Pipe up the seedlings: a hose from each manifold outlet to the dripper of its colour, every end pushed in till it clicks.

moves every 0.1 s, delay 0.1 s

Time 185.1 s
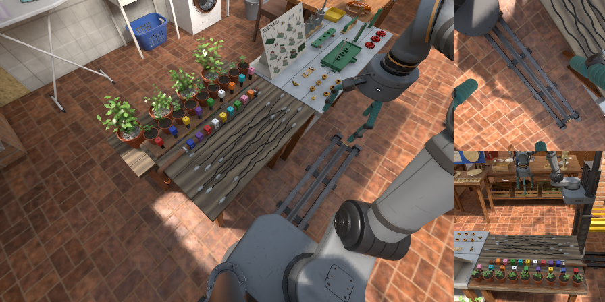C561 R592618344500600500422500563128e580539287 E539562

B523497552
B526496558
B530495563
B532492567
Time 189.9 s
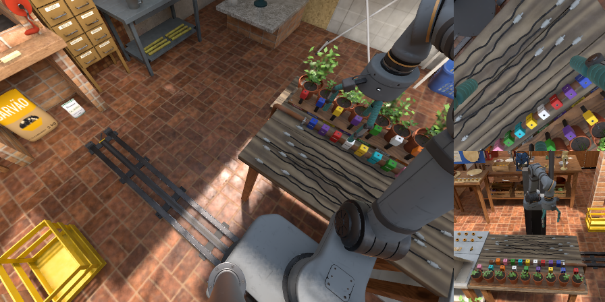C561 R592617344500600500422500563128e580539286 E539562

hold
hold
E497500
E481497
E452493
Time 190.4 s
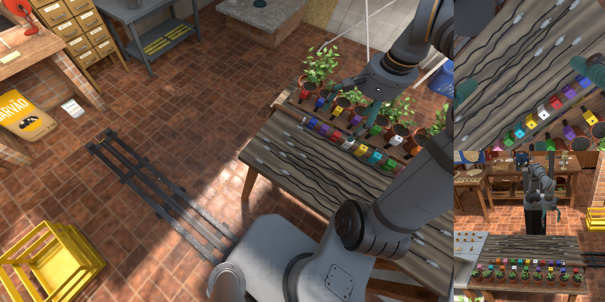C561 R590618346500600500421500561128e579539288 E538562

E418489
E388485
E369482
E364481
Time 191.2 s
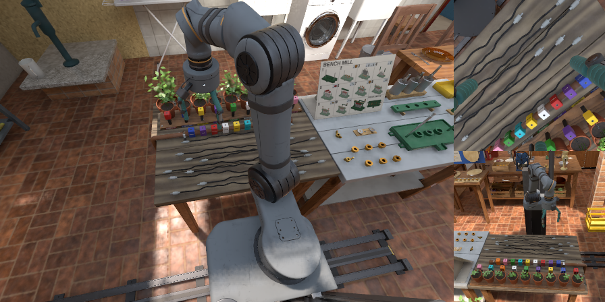C554 R471619374500600500403500476128e509540329 E486554

hold
hold
hold
hold
hold
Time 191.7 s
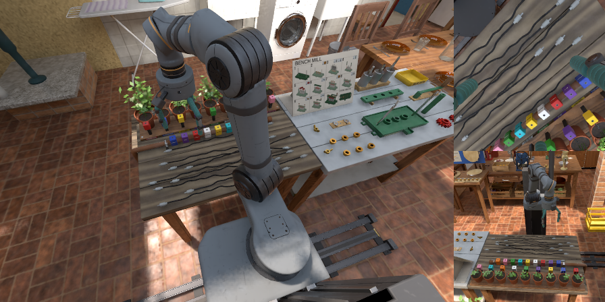C554 R464619372500600500404500471128e504541330 E483554

R499502502500500501460
R493511510499501505460
R485523519498503511460
R479535526497504519460
R476542529496505524460
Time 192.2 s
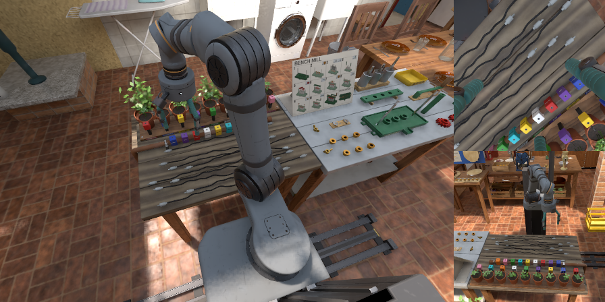C554 R459626377489599498404489474109e505543336 E483554

R476545529496506527460
R478545528496507528460
R481545525497507528460
R483547522497507527460
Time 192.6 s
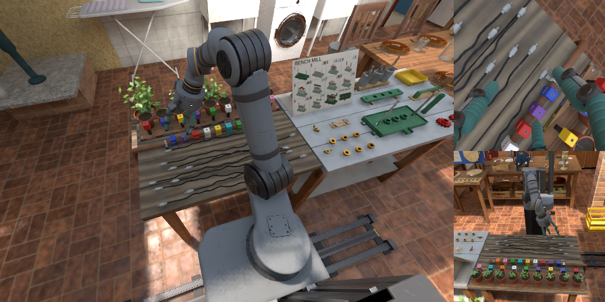C554 R449646389452588493414452484073e510551353 E483554

R485550519497507527460
R486553517497507526462
R488551514498507523500
R490546510498506519500
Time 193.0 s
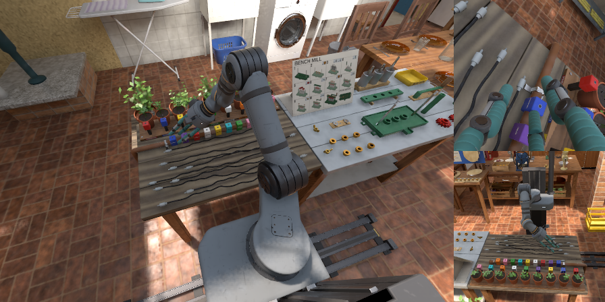C554 R442665395426567493434425493041e512568369 E483554

R493538505499504513500
R496530502500502507500
R497517500
R499506500
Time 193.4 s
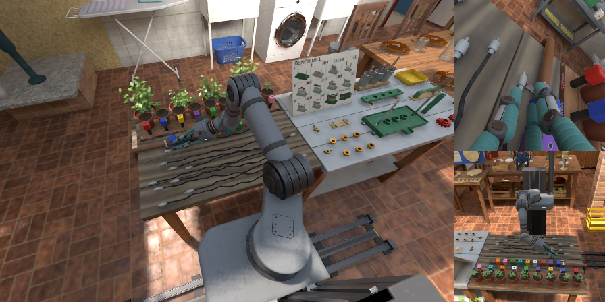C554 R439682398413550496450413499021e513592379 E483554

R500501499
hold
R499500500500501500504
R492501500500502499500
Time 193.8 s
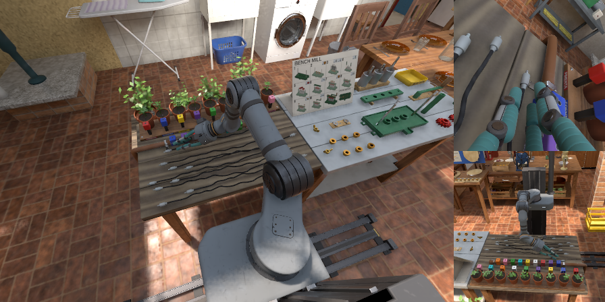C554 R439683398413550497450413498021e512592379 E483554

R483502499500504499500
R479507497500504499500
R482512497501504499500
R489513499
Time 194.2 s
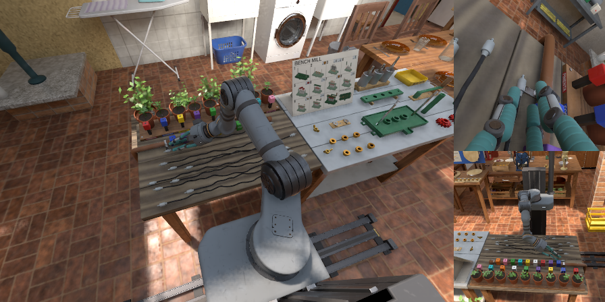C554 R432685397414551501449414501025e505593377 E483554

R495512500
R497508500
R495505498500500500488
R495505498
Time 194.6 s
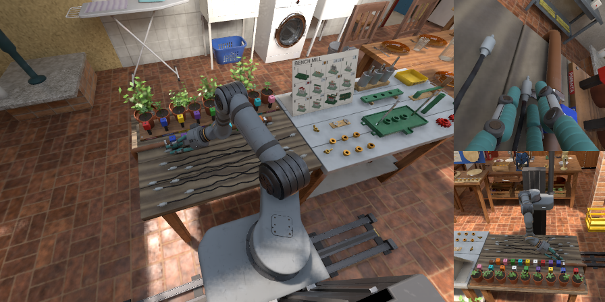C554 R430689397414551503449414501025e503596377 E483554

R496506499500500499476
R496506500
R497505500
hold
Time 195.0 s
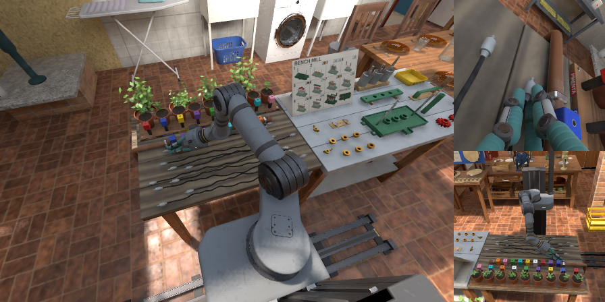C554 R429690397414551503449414501011e502597377 E483554

R498504500500500500500
hold
hold
hold
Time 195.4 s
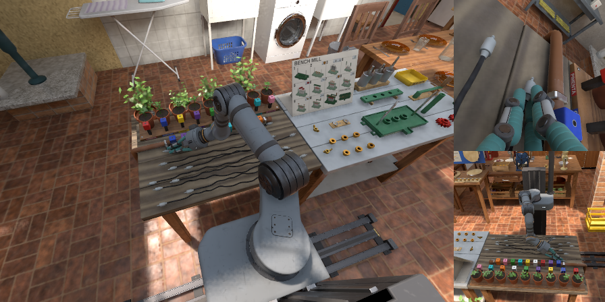C554 R428690397414551503449414501010e502597378 E483554

R498504500
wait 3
R499489498501498498500
R500473496502494496500
R506458489506486492500
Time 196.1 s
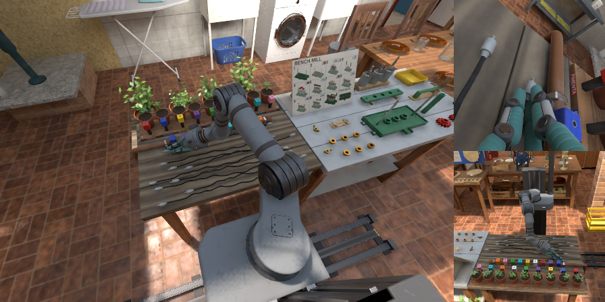C554 R429687396415552502448415499010e503591375 E483554

R514453481509479489500
R523460472510476487500
R529472465510475486500
R533482459511475486500
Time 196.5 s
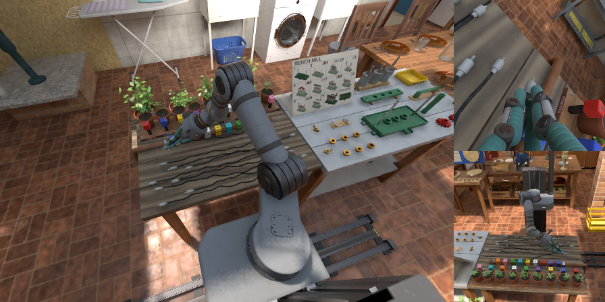C554 R436670387427567486438427472010e506569367 E483554

R535489456511475486500
R536494455510475486500
R536496454509474486500
R533497452510475485500
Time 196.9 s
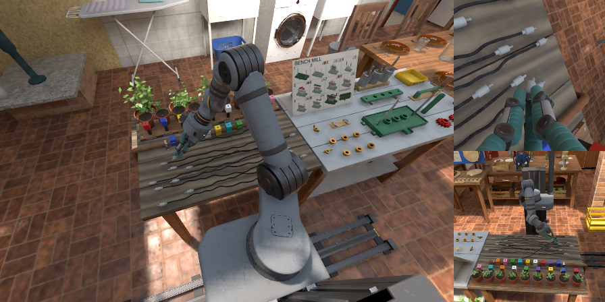C554 R450665368448582477442446439010e508555355 E483554

R528498449511475485500
R515500446511475485500
R499501449510476485500
R477501467513482488500
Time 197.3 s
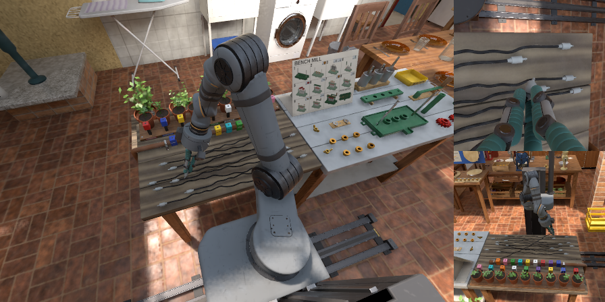C554 R459664347475594478460469414010e501546338 E483554

R460501491516488492500
R461500522518493495500
R473499548520495496500
R487498561521495497500
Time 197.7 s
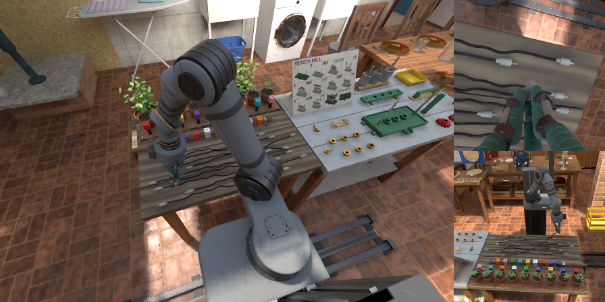C554 R446664348489599498473495404010e487547331 E483554

R496498564522495497500
R502498564522496497500
R506499565522496496500
R508501565521495496500
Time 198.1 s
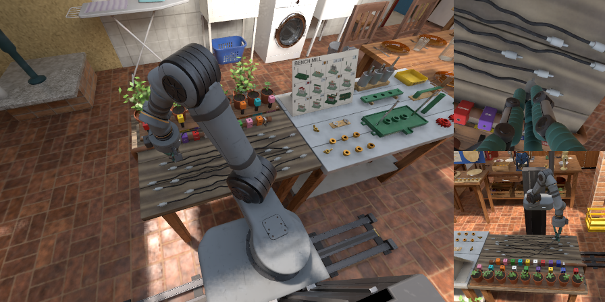C554 R444664375493596527480525405010e482550335 E483554

R506501563520495497500
R503503557517496497500
R500504550514498498500
R498505539508499499500
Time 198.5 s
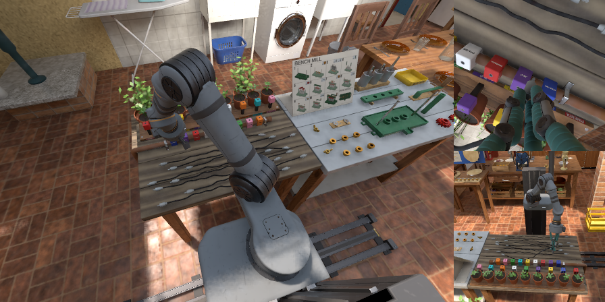C554 R445665400495586550488549414009e479557343 E483554

R497504529
R499502516
R501500505501500500500
hold
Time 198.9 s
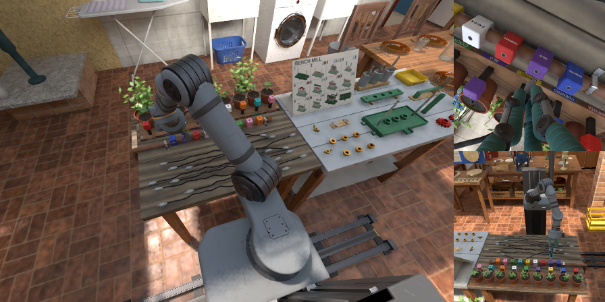C554 R444667410495584554488553416010e478560346 E483554

R501500500
hold
hold
hold
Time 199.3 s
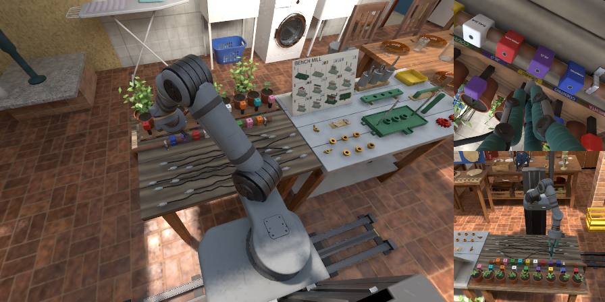C554 R444667411495584555488554417010e478560346 E483554

hold
hold
hold
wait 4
R501503499501500501500
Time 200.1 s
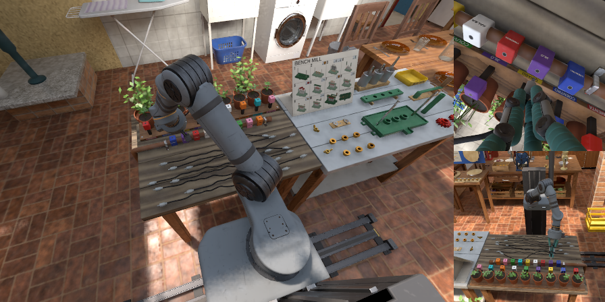C554 R445667411495584555488554417010e478560346 E483554

R501507498501500502500
R501509498
R501509500
R499508502
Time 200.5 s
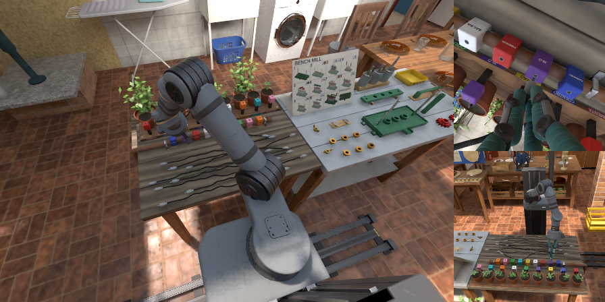C554 R445670410494583555487554417009e478562347 E483554

R499506503
R499505501
R500505499
R500505499
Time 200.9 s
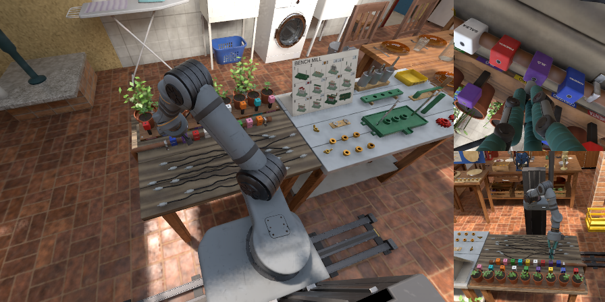C554 R445672411494583556487555417009e478564348 E483554

hold
hold
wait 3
R501508499
R501513499
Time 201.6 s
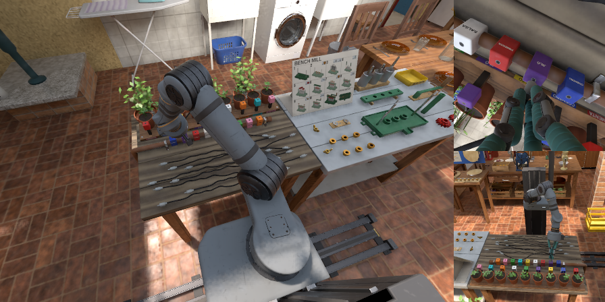C554 R444672411494583556487555418009e477565349 E483554

R501515499
R501518499
R502522499
R502522499
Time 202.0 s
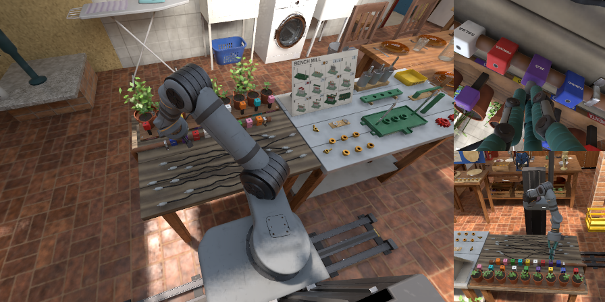C554 R444674411493581558486557419009e477567350 E483554

R502522498
R502521498
R501513499
R501504499
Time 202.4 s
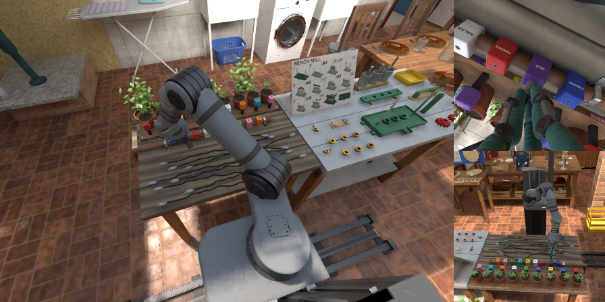C554 R444674411493581558486557419009e477567349 E483554

R501503499
R500502499
hold
hold
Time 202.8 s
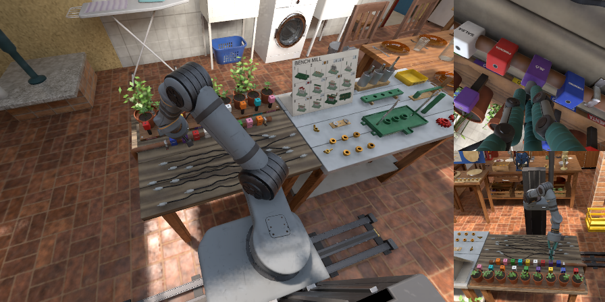C554 R445674411494583556487555417009e477566349 E483554

hold
hold
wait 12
R500501499500499500518
R500499500
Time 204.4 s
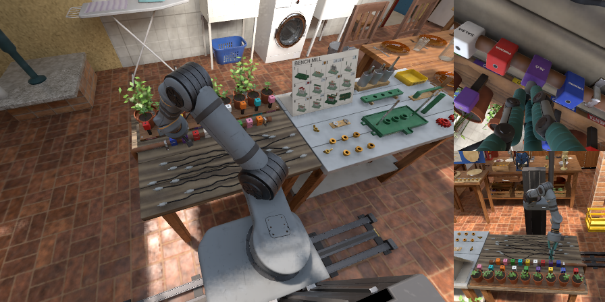C554 R445674411494583556487555417010e478566349 E483554

R500497499
R501495498
R501488492
R502477485
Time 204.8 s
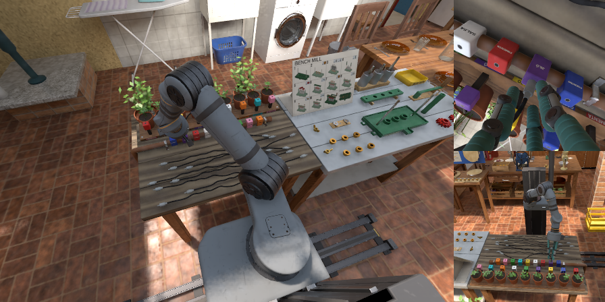C554 R445672410494583556488555417027e478565348 E483554

R505465477499498497500
R511457473498495494500
R521457475496490488500
R532461481495485483500
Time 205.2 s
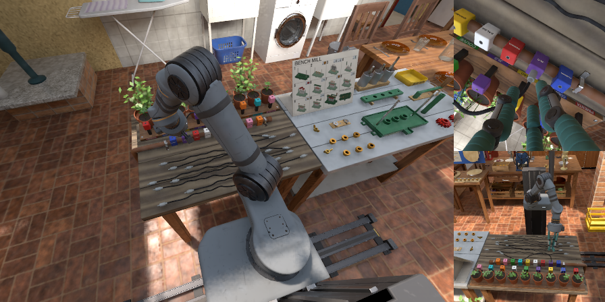C554 R450654399496585553499553415027e486549336 E483554

R541470490493481480500
R549480498492480479494
R552489505492480478500
R551495510493480478500
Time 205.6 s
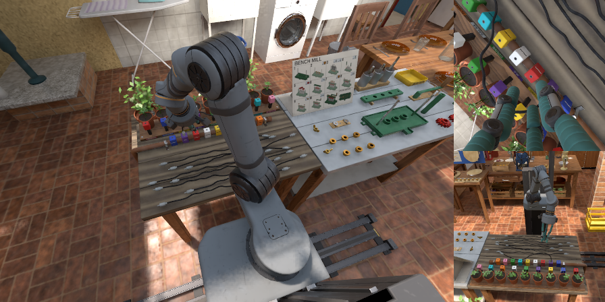C554 R469645397508589545538539416023e498543332 E483554

R549499512492480478500
R547501513491481479500
R545504514488483480500
R545506514484484480500
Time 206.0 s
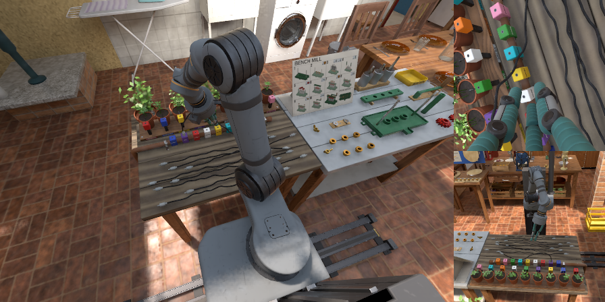C554 R487644401521590538566515427021e502543336 E483554

R544508515482485480500
R542510515482485480500
R542513515482485480500
R542516515482485481500
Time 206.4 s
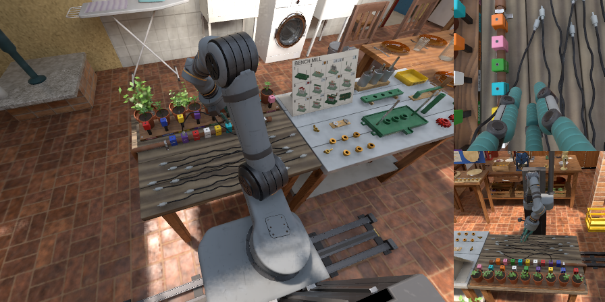C554 R508649408543588518580471447021e501552352 E483554

R541520515482485481500
R540525514483485481500
R537531514483485480500
R536537513483485480500
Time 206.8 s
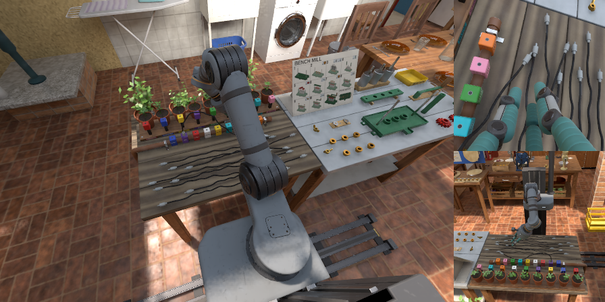C554 R526660414564576507575438477021e498567368 E483554

R529542511484486482500
R523544509486487485500
R515540506491491491500
R509533503
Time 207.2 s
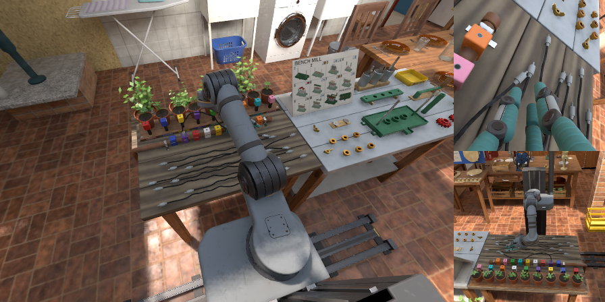C554 R537678418578562503562421504021e495589378 E483554

R504521502
R501508501501499500500
hold
hold
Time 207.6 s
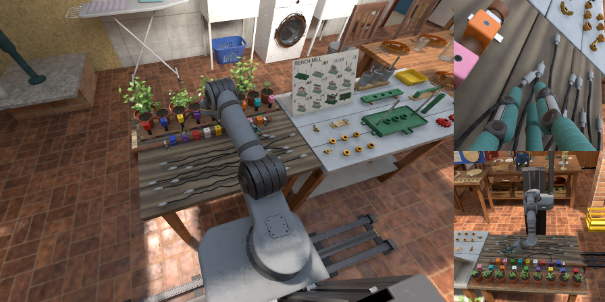C554 R538683418579561505561421504021e495594379 E483554

hold
hold
R508501503500506499500
R516502506500511497500
R519507506500511497500
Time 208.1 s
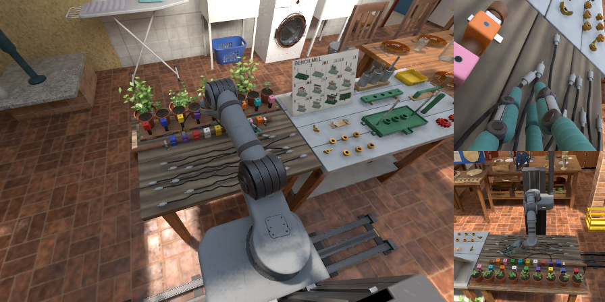C554 R540683420580560500560420500021e497598382 E483554

R516510504500508498500
R511510502
R506509502
R503507504
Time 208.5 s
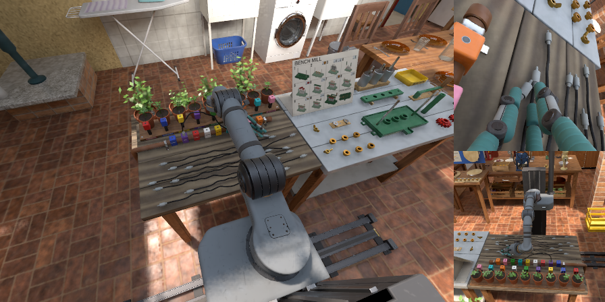C554 R546686421581559492558419495021e500606383 E483554

R501504505
R500502504
R501502502
R503504500
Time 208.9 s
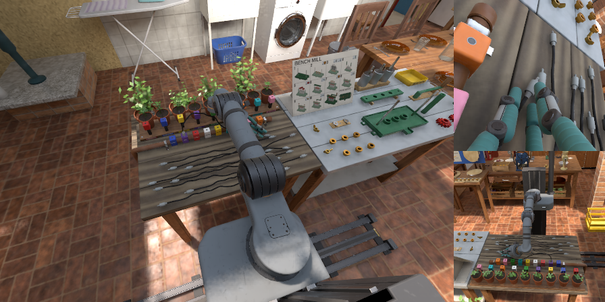C554 R547688422581559492558419495021e501610383 E483554

R506505499500500500492
R508505499
R510504499500500500480
R510503499
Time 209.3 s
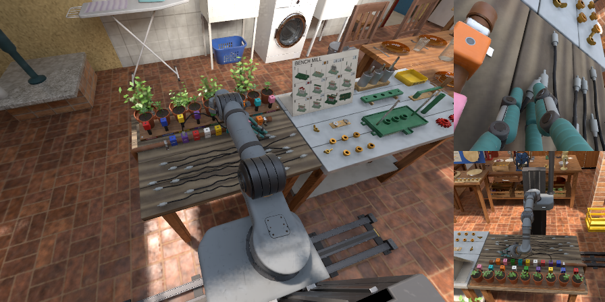C554 R549690422581559493558419495011e503610384 E483554

R509502499
hold
R505502499
hold
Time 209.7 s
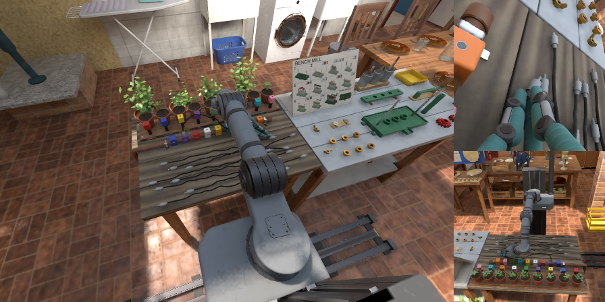C554 R551690422581559493558419495008e504609384 E483554

hold
hold
hold
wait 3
R503501499500501500523
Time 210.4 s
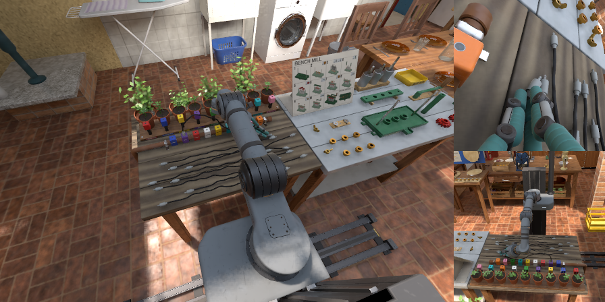C554 R551690422581559493558419495007e504609384 E483554

R503500499
R502500499
R502499499
R502498500
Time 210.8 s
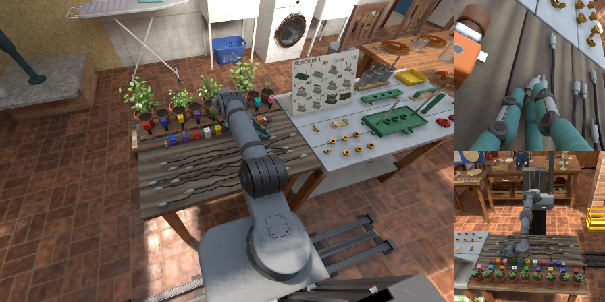C554 R551690422581559492558419494026e504609384 E483554

R502497500
hold
hold
hold
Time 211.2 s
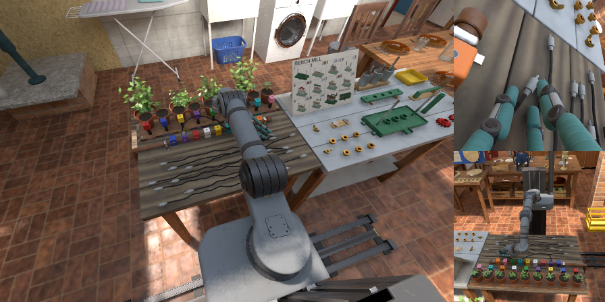C554 R552689422581559492558419494030e504608384 E483554

hold
hold
R498500500
hold
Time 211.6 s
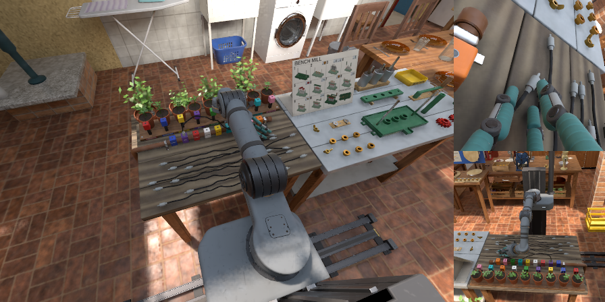C554 R551689422581559492558419494030e504608384 E483554

hold
hold
R504500501500501499491
R509500501500502498500
